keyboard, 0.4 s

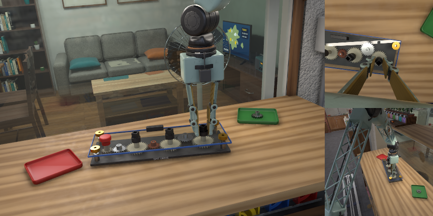R 102 423 892, 0 100 0, 100 0 7, 29. Base. Camera 495, -3 36 93, 100 7 0

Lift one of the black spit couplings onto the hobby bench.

> r3 x29
